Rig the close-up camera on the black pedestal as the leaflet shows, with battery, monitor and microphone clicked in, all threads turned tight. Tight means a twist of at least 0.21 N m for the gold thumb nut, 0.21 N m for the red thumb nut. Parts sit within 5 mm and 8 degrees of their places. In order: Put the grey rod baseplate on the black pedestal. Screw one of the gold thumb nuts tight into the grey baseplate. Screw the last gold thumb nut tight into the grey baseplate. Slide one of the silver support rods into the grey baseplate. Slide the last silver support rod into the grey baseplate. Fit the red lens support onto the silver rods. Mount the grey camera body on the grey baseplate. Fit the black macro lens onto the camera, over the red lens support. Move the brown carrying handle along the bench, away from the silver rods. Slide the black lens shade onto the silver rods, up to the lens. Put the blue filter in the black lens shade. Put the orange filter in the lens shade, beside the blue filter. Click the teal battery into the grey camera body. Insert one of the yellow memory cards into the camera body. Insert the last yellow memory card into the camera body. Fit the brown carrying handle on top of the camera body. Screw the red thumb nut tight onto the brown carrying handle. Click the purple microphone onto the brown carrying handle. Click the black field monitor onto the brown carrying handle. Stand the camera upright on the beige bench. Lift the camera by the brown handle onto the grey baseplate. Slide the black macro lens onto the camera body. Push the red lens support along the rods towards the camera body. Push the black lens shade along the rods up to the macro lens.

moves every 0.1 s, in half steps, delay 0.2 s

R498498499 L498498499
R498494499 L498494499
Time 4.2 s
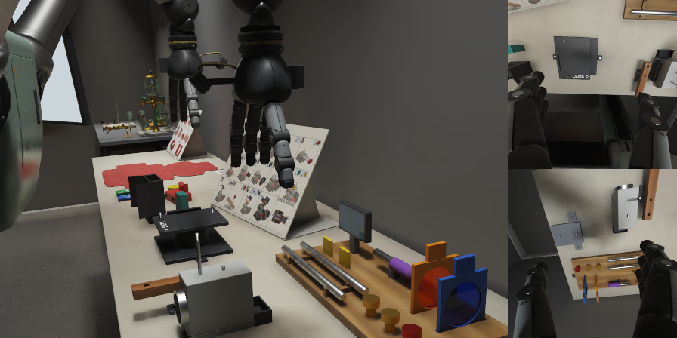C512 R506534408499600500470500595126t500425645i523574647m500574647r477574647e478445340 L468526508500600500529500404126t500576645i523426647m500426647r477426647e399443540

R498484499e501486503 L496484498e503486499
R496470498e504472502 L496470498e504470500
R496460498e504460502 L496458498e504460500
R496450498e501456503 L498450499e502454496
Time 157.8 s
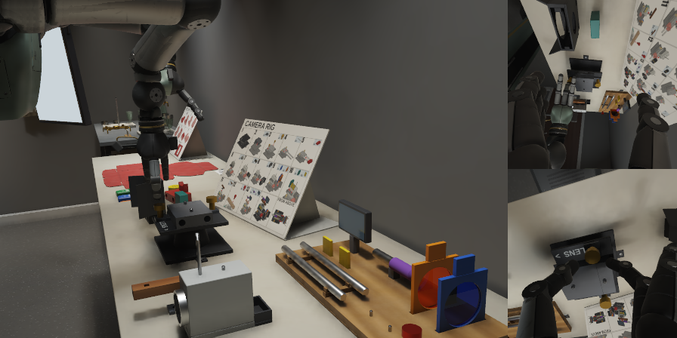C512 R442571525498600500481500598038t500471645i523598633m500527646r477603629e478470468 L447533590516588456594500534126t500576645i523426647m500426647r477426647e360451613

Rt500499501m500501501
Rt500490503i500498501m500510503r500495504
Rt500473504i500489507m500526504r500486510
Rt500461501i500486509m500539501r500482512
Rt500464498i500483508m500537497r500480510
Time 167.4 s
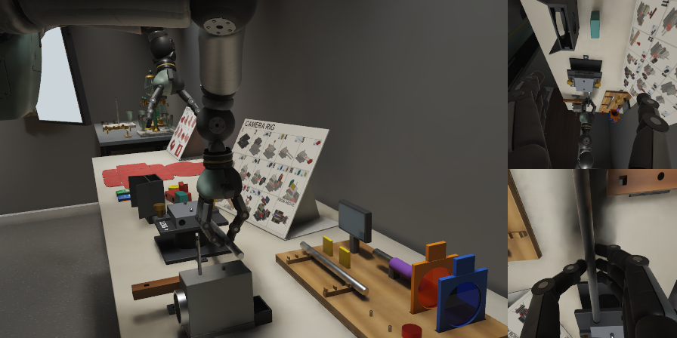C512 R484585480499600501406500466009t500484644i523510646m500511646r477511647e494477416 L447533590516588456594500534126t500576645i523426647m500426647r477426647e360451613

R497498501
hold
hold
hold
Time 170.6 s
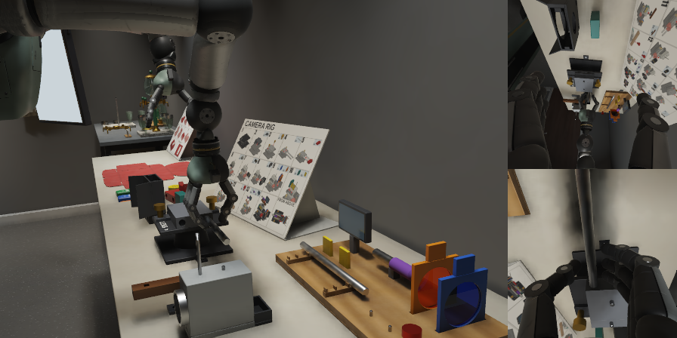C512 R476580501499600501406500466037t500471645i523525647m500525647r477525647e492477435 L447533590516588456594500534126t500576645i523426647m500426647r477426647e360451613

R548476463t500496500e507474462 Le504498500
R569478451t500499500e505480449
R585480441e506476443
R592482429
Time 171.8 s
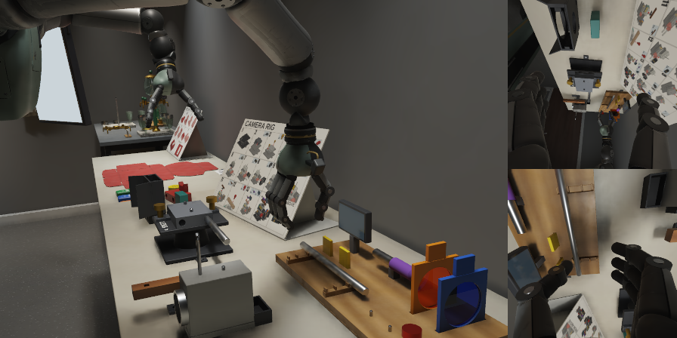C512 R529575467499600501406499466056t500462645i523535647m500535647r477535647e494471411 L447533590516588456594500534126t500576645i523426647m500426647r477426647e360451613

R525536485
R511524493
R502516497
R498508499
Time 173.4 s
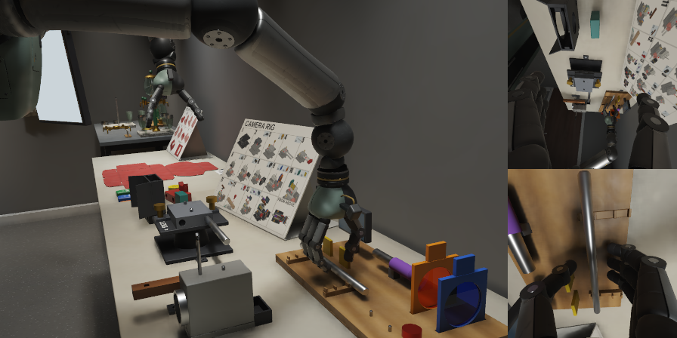C512 R539594463500600501406500466041t500469645i523527647m500527647r477527647e493482418 L447533590516588456594500534126t500576645i523426647m500426647r477426647e360451613

R498506496t500505500i500495500m500495500r500494500
R499502497500498500500t500505500i500495500m500495500r500494500
R498500499500500500500t500505500i500495500m500495500r500494500
Rt500505500i500495500m500495500r500494500
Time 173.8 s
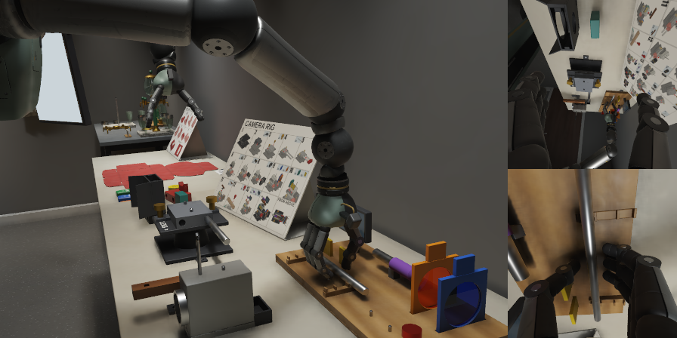C512 R539596463500600501406500466030t500475645i523522647m500522647r477520647e493484419 L447533590516588456594500534126t500576645i523426647m500426647r477426647e360451613

Rt500505500i500495500m500495500r500494500
Rt500505500i500495500m500495500r500494500
Rt500505500i500494500m500495500r500494500
Rt500505500i500494500m500495500r500499500
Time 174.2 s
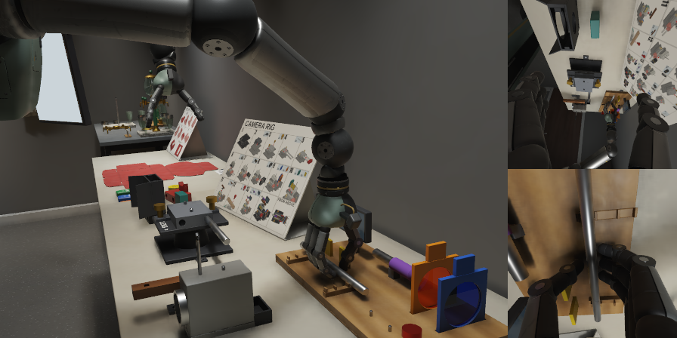C512 R539597463500600501406500466019t500480645i523516647m500516647r477514647e493484419 L447533590516588456594500534126t500576645i523426647m500426647r477426647e360451613

Rt500505500i500494500m500495500
Rt500501500i500499500m500495500r500500499
Rt500505498i500496498m500497499r500494498
R499500497t500515493i500491496m500492496r500489496
Rt500524488i500486494m500487494r500485494
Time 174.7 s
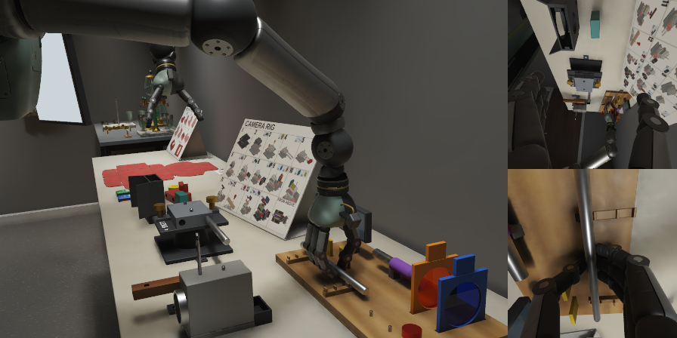C512 R539596463500600501406500466012t500483645i523513647m500512648r477513647e493484419 L447533590516588456594500534126t500576645i523426647m500426647r477426647e360451613

Rt500525487i500485494m500486494r500485494
Rr500485494
R499492497m500486494
R499484497
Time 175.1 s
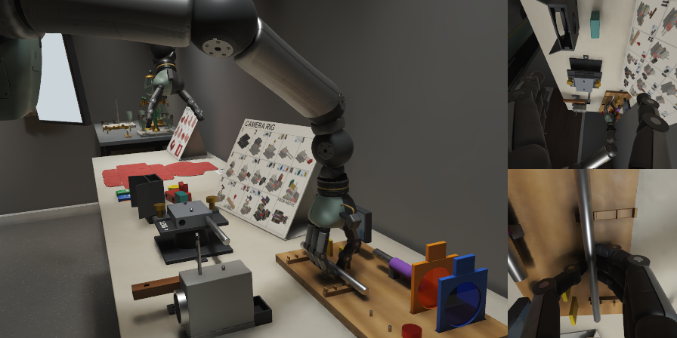C512 R539597463500600501406500466009t500485644i523512647m500512647r477512647e493484419 L447533590516588456594500534126t500576645i523426647m500426647r477426647e360451613

R499472497
R495462497e503474495
R485448498e504462486
R473440502
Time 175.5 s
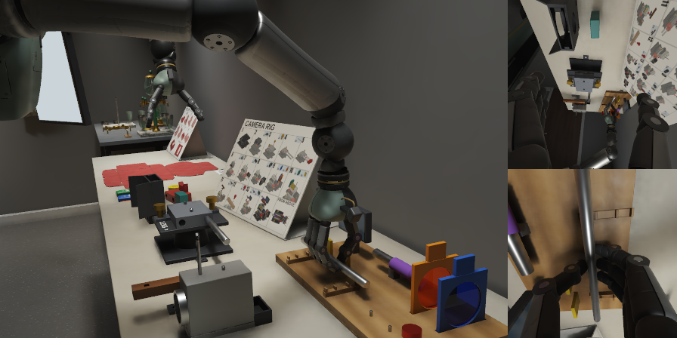C512 R539591463500600501406500466009t500485644i523511647m500512647r477512647e493480417 L447533590516588456594500534126t500576645i523426647m500426647r477426647e360451613

R452440506
R431440510
R408446512499500502500
R395452516
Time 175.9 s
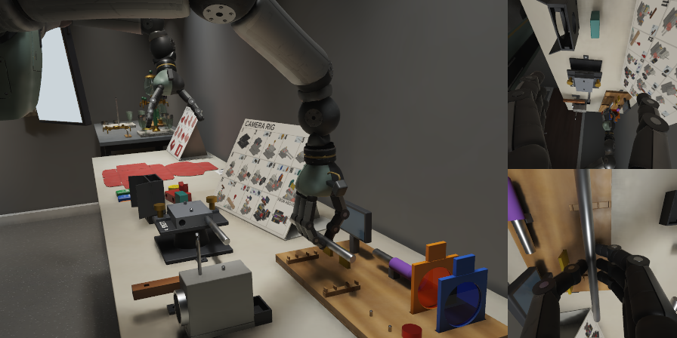C512 R529578465500600501406500466009t500485644i523511647m500512647r477512647e493471409 L447533590516588455594500534126t500576645i523426647m500426647r477426647e360451613

R386456518
R386464518501500498500e497482486
R391484514e499490497
R391504507
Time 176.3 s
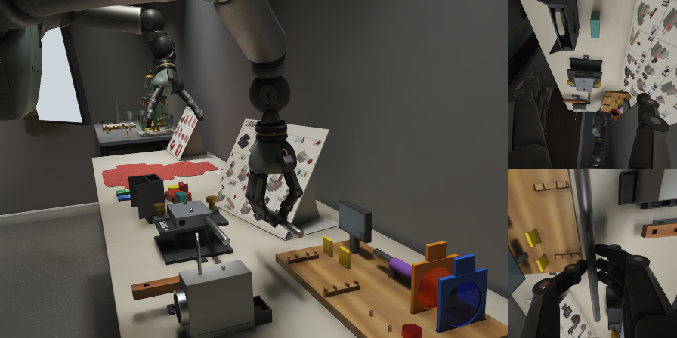C512 R505569469501600501406501466009t500485644i523511647m500512647r477512647e492466403 L447533590516588456594500534126t500576645i523426647m500426647r477426647e360451613

R397528501
R405548494
R423554493
R434556493
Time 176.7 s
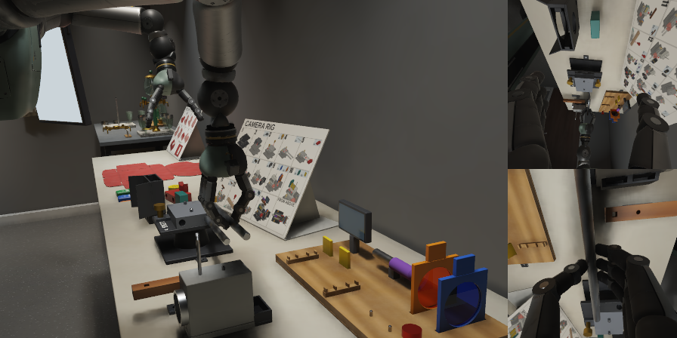C512 R483574470501600501406501466009t500485644i523511647m500512647r477512647e493470405 L447533590516588456594500534126t500576645i523426647m500426647r477426647e360451613

R454540498
R468524502
R481512505
R491502506
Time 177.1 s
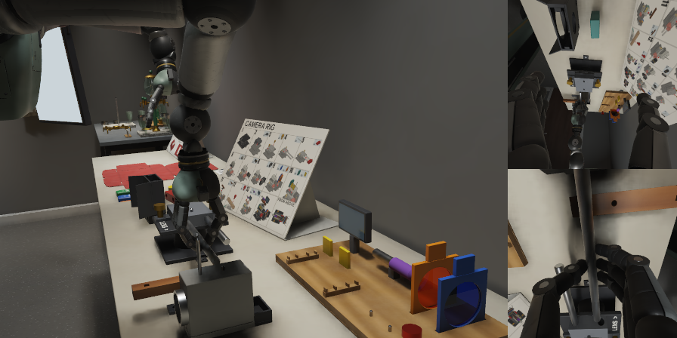C512 R472584470501600500406501466009t500485644i523511647m500512647r477512647e493478408 L447533590516588456594500534126t500576645i523426647m500426647r477426647e360451613

R497498505
Re501492510
R498498499
R498498499
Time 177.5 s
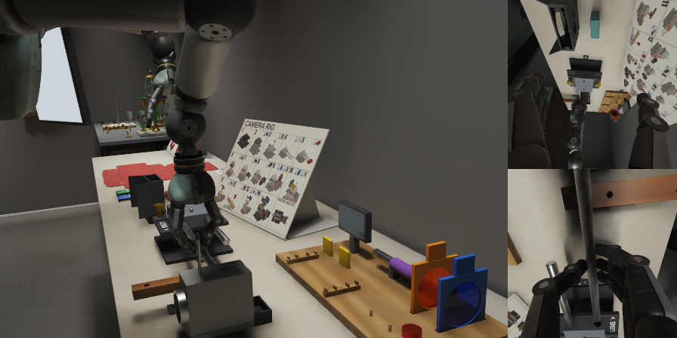C512 R471584471501600500406501466009t500485644i523511647m500512647r477512647e493478410 L447533590516588456594500534126t500576645i523426647m500426647r477426647e360451613

hold
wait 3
R498498499502500501500t500523488i500485493m500485493
R498498503
R497498505
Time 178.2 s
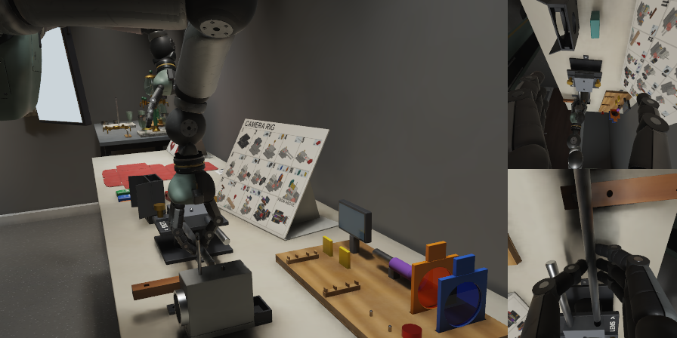C512 R471584472501600501406501466009t500485644i523511647m500512647r477512647e493478410 L447533590516588456594500534126t500576645i523426647m500426647r477426647e360451613

R496498507
R495498509
R496498507
R496498502
